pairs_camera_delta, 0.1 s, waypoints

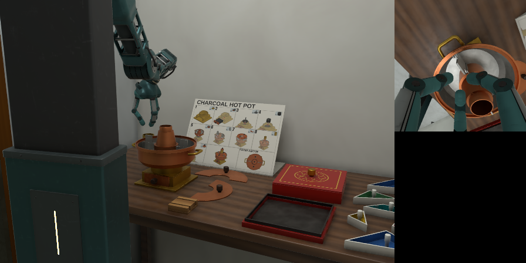R -184 -37 1530, 0 97 24, 100 -1 0, 26, tips 0 -22 153, 18 10 152, -18 10 152. Base. Camera 542, 0 -97 -23

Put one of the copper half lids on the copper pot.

position x=+69 y=-15 z=-45 rotation rx=-0.2 ry=+21.6 rz=+5.4 grip=+7 thumb thumb_x=+0 thumb_y=-3 thumb_z=+0 index index_x=+3 index_y=+2 index_z=+0 middle middle_x=-4 middle_y=+2 middle_z=+0 | base forward=+0 left=+0 turn_left=+0.0
